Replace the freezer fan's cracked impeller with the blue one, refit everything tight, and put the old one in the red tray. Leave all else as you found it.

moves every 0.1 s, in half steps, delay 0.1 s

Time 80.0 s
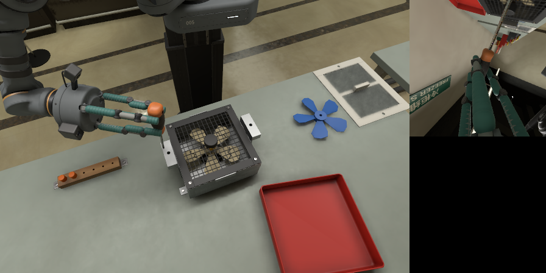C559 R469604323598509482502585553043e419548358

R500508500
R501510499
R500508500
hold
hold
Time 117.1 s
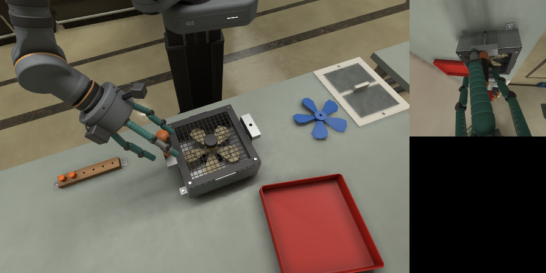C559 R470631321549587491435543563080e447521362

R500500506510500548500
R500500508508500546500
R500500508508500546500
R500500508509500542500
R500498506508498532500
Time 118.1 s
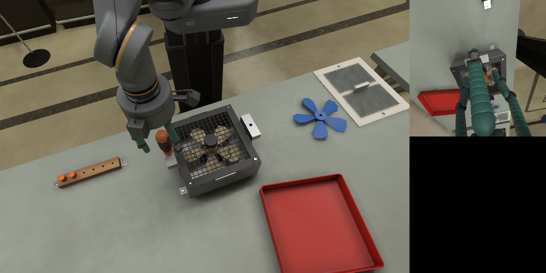C559 R470630323500600500424500565080e473513363

hold
R500500500500500500460
R500500500500500500460
R500500500500500500460
R500500500500500500460
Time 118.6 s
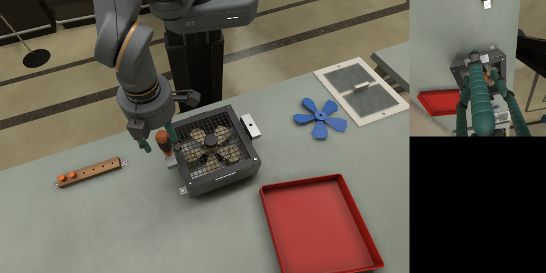C559 R470630323500600500424500565065e473513363

R500500500500500500460
R500500500500500500468
hold
hold
hold
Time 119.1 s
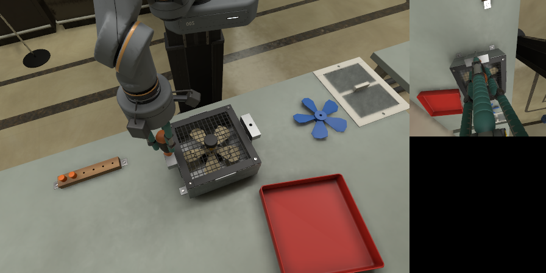C559 R470630323500600500424500565031e473513363

hold
hold
R500500500500500500490
hold
hold
hold
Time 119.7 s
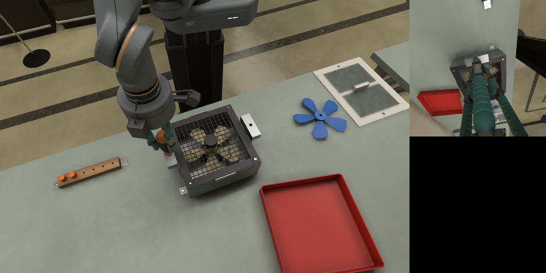C559 R470630323500600500424500565031e473513363

hold
R500488500500506500500
R500472500500514500500
R500448500500526500500
R500430500500540500500
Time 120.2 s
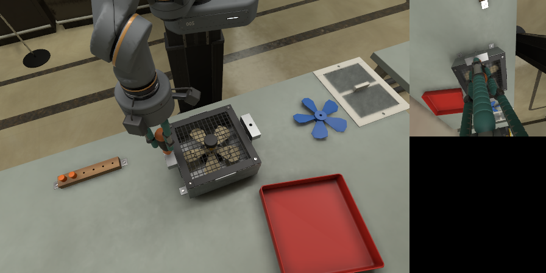C559 R470624323500600500431500573031e473510366

R500432500500556500500
R500446500501572501500
R500464500501590501500
R501478499501602501500
R500482500500604500500
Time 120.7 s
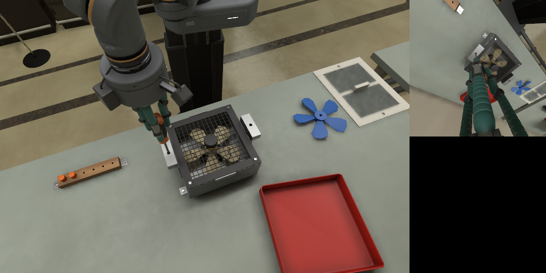C559 R470611323500600501497499600031e476507373

R500478500500600500500
R500460500500582500500
R500442500501560501500
R494436494500542500500
R484444485500530500500
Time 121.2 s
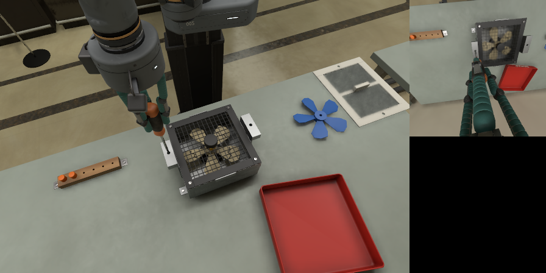C559 R469599323500600500560500580031e479505377

R467476468500520500500
R455512457500512500500
R460528461500506500500
R470524471
R486512486
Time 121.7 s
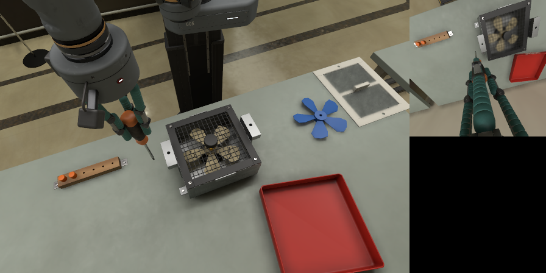C559 R460600314500600501569499573031e474509368

R497504497
hold
hold
hold
R514500494500514500500
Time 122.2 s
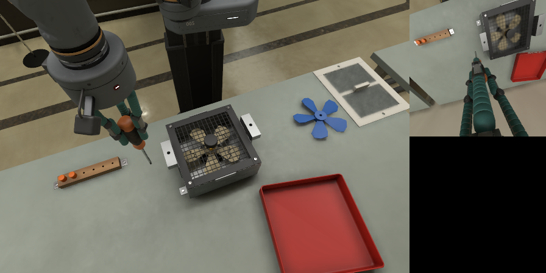C559 R460601314500600500569500573031e474509368

R531500488500530500500
R557504477500554500500
R577504469500574500500
R585506463501582501500
R583508466500580500500
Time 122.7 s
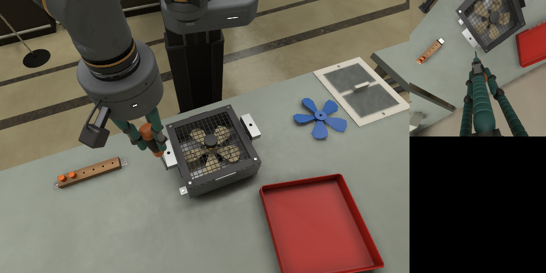C559 R475602307500600501596500528031e484511363

R563508475499562499500
R538504484497540500500
R515500493500518500500
R504500498500506500500
R500500500
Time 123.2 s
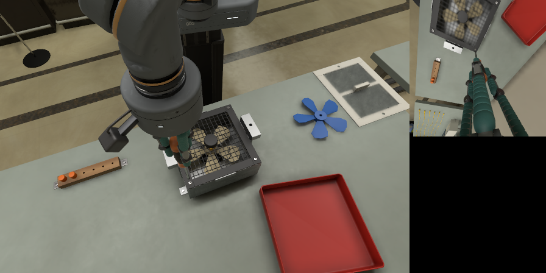C559 R485603303500600500600500495031e490513360

hold
hold
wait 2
R501512501
R500522503
R501526501
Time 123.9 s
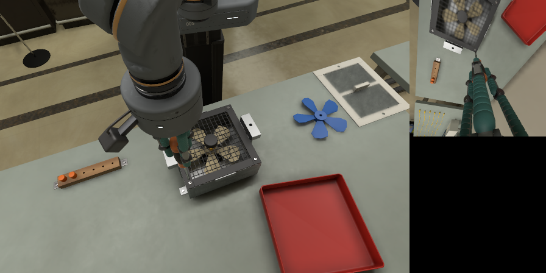C559 R485605303500600500600500495031e490514359

R500524500
R500520500
R499514501
R499510501
R500508500
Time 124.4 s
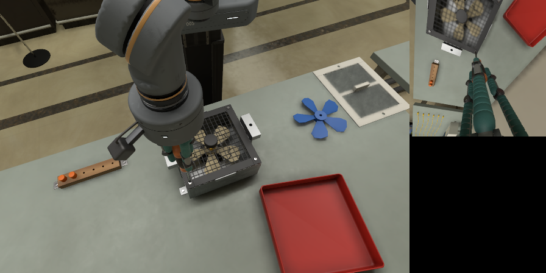C559 R485610304500600500600500495031e490514358

hold
hold
R500504500500452500500
R500504500500402500500e482500499
R499504501501382499500
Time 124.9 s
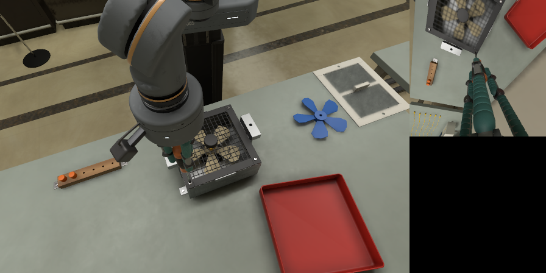C559 R485610304500600500598500518031e489514358

R499504501501380499500
R500504500501380499500
R501504501500380500500
R501504501500382500500
R500504500500380500500
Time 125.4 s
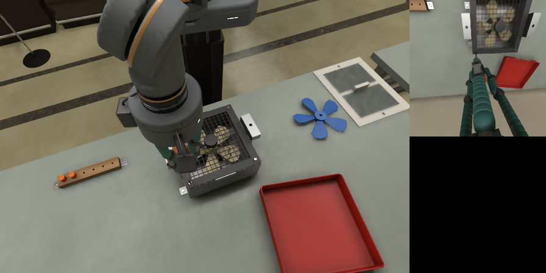C559 R484610303500600500529500596031e485514358

R500504500503380500500
R500504500503380500500
R500504500501380499500
R499504501500380500500
R500504500501380501500
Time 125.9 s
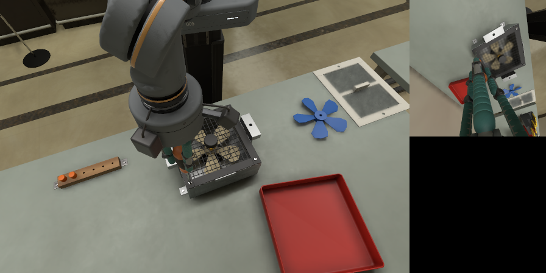C559 R484610303500600500428500569031e483515358

R500504500501380501500
R500504500501382501500
R500504500501380501500
R500504500501380501500
R500504500501380501500
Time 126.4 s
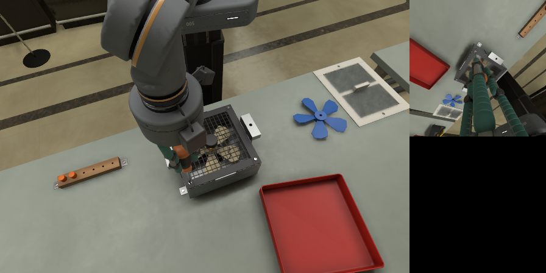C559 R485610303500600499405500467031e481516358

R500504500501380501500
R500504500500380500500
R501504501500380500500
R501504501500380500500
R501504501501382501500
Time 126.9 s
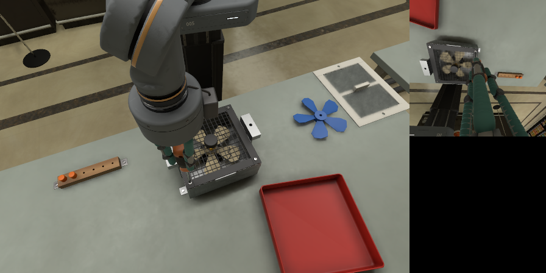C559 R485610303500600499486499401031e479516359

R501504501501380501500
R501504501500380500500
R499504501500388500500
R500504500500428500500
hold
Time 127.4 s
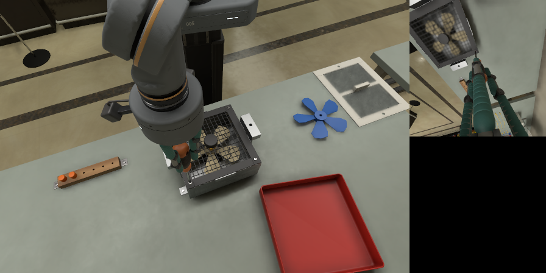C559 R485610304500600499578499437031e478517359

hold
hold
R500500500501498499500
R500498497501506499500
R501496499500548500500
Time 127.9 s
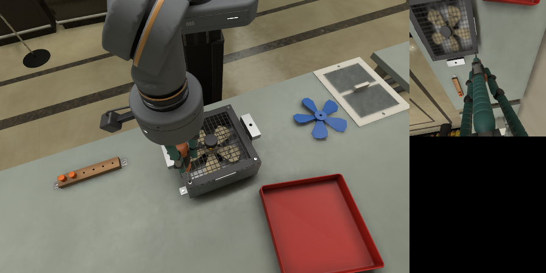C559 R485610303500600500581500441031e477517359

R501496499500592500500
R500498500500614500500
R499500499500618500500e499500499
R499500499500618500500
R497500500500618500500
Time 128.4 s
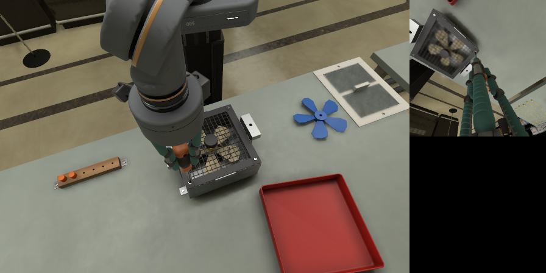C559 R485610303500600500505500400031e478517359

R499500501500618500500
R500500500500618500500
R499500499500618500500
R497500500500618500500
R499500501500618500500
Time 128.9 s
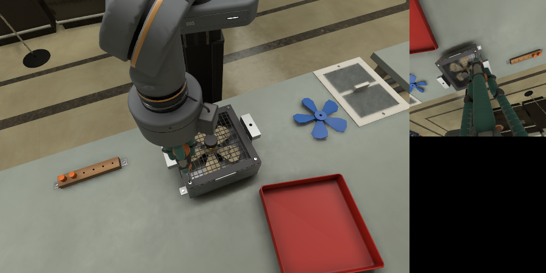C559 R484610303500600500413500450031e480516358

R499500501500618500500
R499500501500618500500
R501500501501618501500
R501500501501618501500
R500500503500618500500
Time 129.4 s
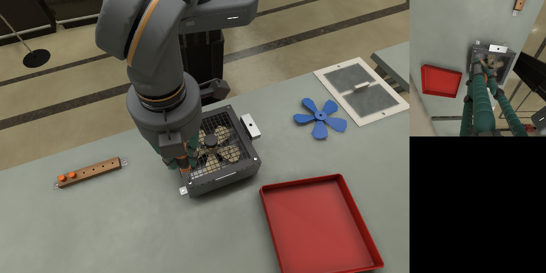C559 R484610303500600500416500554031e483515358

R500500503500618500500
R500500503500620500500
R500500500501618501500
R500500500501618501500
R501500501500618500500
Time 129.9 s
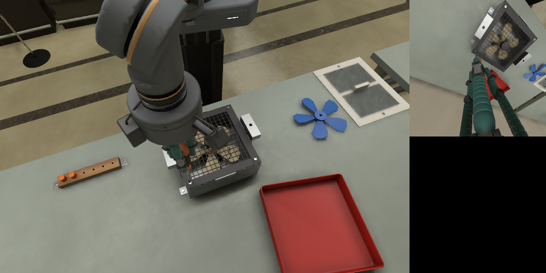C559 R484610303500600500510500599031e486514358

R501500501500618500500
R501502501500618500500
R501506499500602500500
R500506500501522501500
R500506500501434501500e486504497
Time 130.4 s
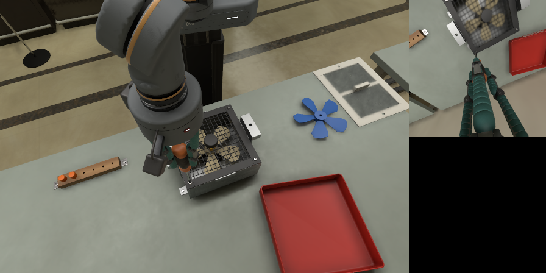C559 R485610304500600500588500548031e488514358

R499504501501388499500
R497504500501380499500
R499504501501380499500
R500504500501380501500
R500504500501378501500
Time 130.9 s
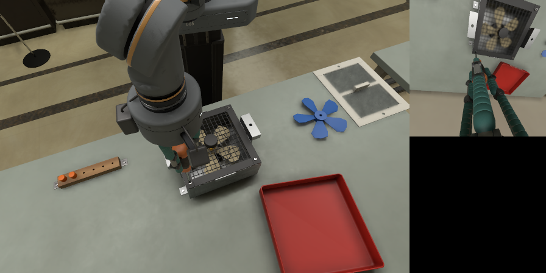C559 R484610303500600500497500600031e484515358

R499504501501378501500
R497504500503380500500
R497504500503380500500
R499504499501380501500
R500504500501378501500
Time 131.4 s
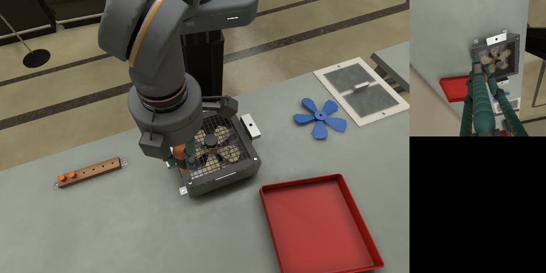C559 R484610303500600500415500552031e482515358

R500504500501378501500
R500504500501380501500
R500504500501380501500
R497504500501380501500
R499504501501380501500
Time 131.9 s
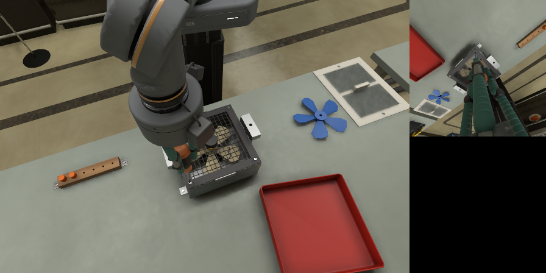C559 R485610303500600500415500448031e480516358

R500504500501378501500
R500504500501378501500
R500504500501380501500
R500504500500380500500
R499504501500380500500
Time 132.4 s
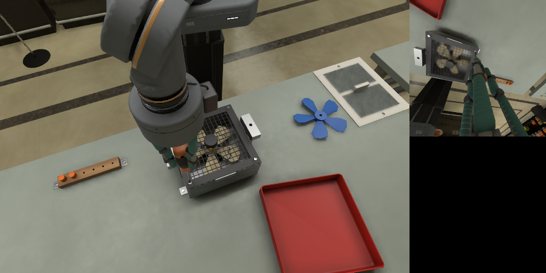C559 R485610303500600500507500400031e479517358

R500504500500378500500
R500504500500386500500
R501504501500428500500
R501504501500472500500
hold
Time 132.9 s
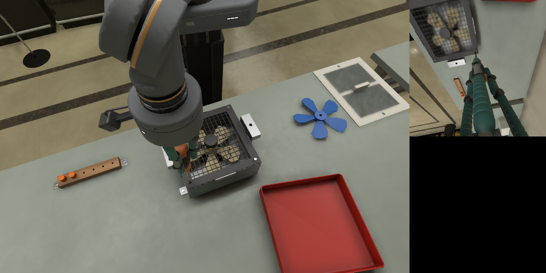C559 R485610303500600500580500440031e478517359

hold
R500500500
R500498500500506500500
R500496500500548500500
R500496500500592500500
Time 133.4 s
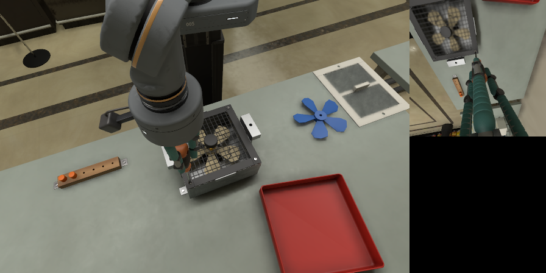C559 R485610303500600500571500430031e478517359

R500498500500614500500
R499500499500618500500
R499500499500618500500
R499500499500618500500e499500499
R500500500500618500500
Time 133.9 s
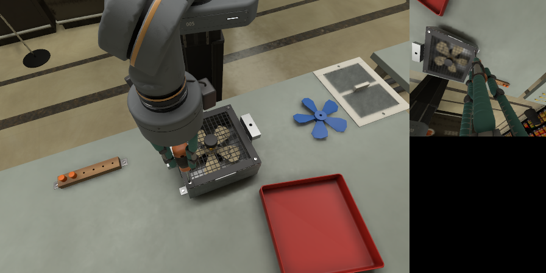C559 R485610303500600500473500404031e479516359

R497500500500618500500
R499500501500618500500
R500500500500618500500
R499500501500618500500
R499500501500620500500
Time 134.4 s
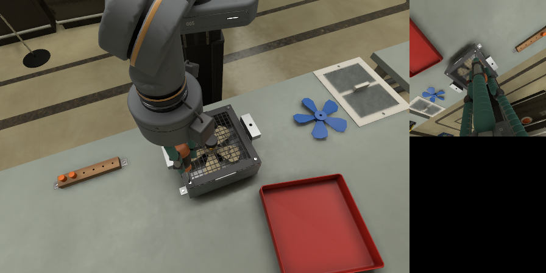C559 R484610303500600500402500480031e480515358

R499500501500620500500
R500500500501618501500
R501500501501618501500
R501500501500618500500
R500500503500618500500
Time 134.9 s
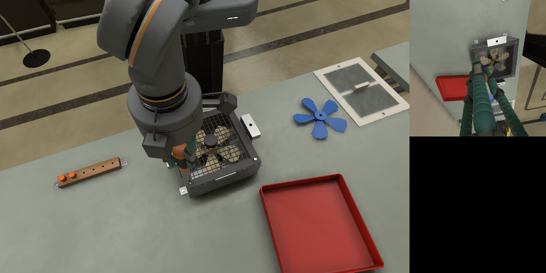C559 R484610303500600500438500579031e483515358

R500500503500618500500
R501500501500618500500
R501500501501618501500
R500500500501618501500
R500500500500618500500
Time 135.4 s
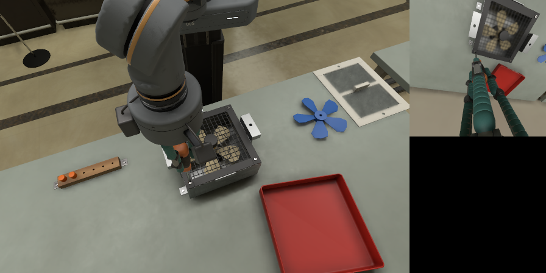C559 R484610303500600500551500586031e486514358

R500504500500620500500
R501506499500602500500
R501506501501520501500
R500506500501434501500
R499506501501390499500
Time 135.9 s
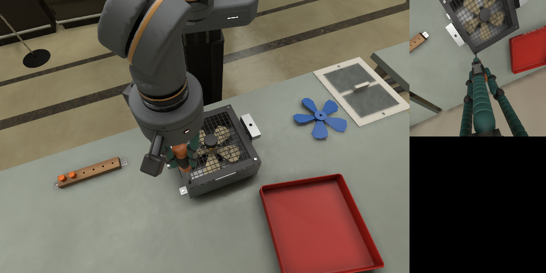C559 R485610303499600500574501567031e488514358

R497504500501380499500e477502501
R499504501500378500500
R499504501501380501500
R500504500501380501500
R500504500501380501500
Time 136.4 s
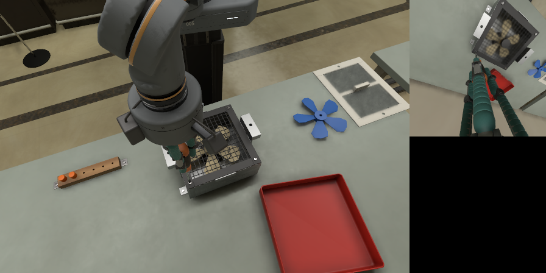C559 R484610303500600500475500597031e484514358

R497504500503380500500
R497504500503380500500
R497504500501378501500
R500504500501378501500
R500504500501380501500
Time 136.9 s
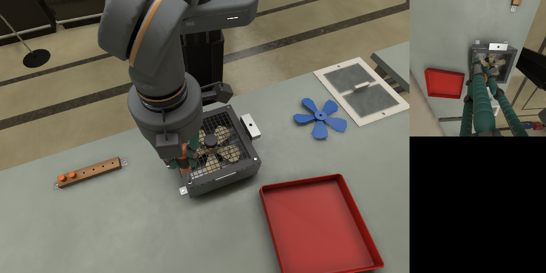C559 R484610303500600500402500522031e481515358

R500504500501380501500
R500504500501378501500
R500504500501378501500
R500504500501380501500
R500504500501380501500
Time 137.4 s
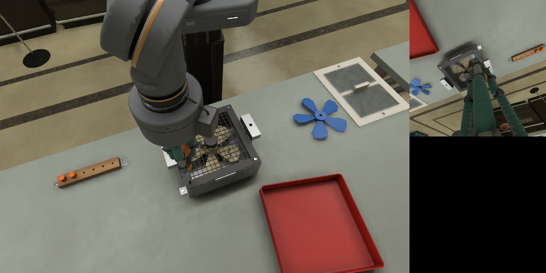C559 R485610303500600500436500423031e480516358

R500504500500380500500
R499504501500380500500
R500504500500380500500
R500504500501378501500
R500504500501378501500
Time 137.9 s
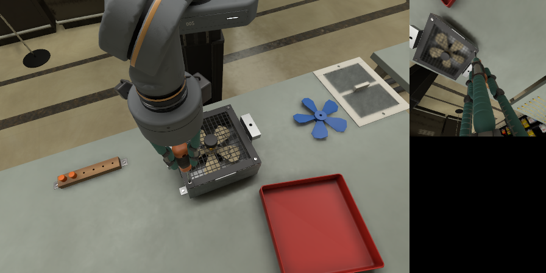C559 R485610303500600500539500408031e478517358

R501504501500386500500
R499504501500428500500
R500504500500472500500
hold
hold
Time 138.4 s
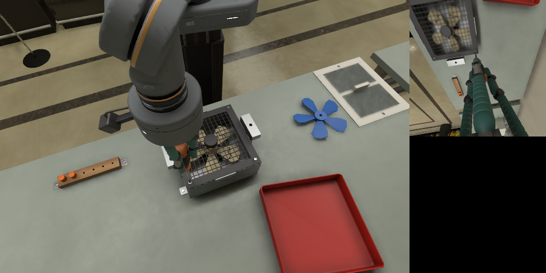C559 R485610303500600500581500441031e478517359

R500500500
R500498500500506500500
R500496500500548500500
R500496500500592500500
R500498500500614500500
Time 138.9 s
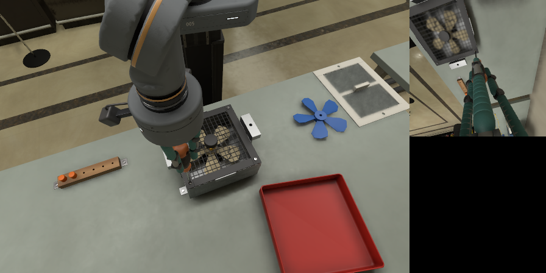C559 R485609303500600500556500417031e478517359

R500500500500618500500
R499500499500618500500e500500500
R499500499500618500500
R499500501500618500500
R499500501500618500500
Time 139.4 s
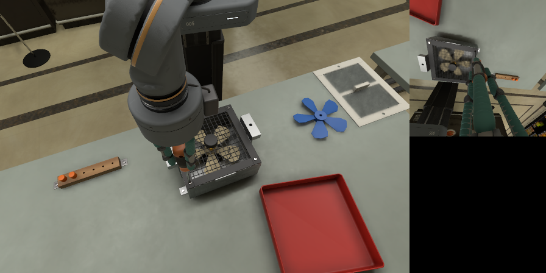C559 R484609303500600500452500412031e479516359

R500500500500618500500
R500500500500618500500
R499500501500618500500
R499500501500618500500
R499500501500618500500
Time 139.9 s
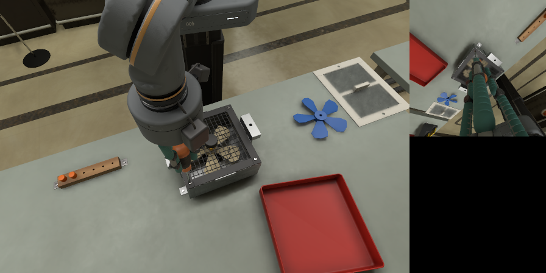C559 R484609303500600500400500502031e481515359

R500500500500620500500
R500500500501618501500
R501500501500618500500
R500500503500618500500
R500500503500618500500
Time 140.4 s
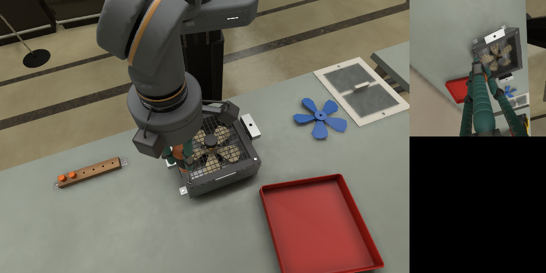C559 R484610303500600500456500590031e484514359

R500500500501620501500
R500500500501618501500e504500498
R501500501500618500500
R500500503500618500500
R500502500501618499500
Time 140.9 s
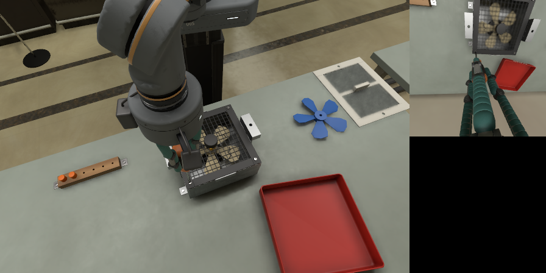C559 R484609304500600500561500580031e486514358

R501506499501602501500
R503506500501522501500
R500506500500434500500
R499506501501388499500
R497506500501380499500
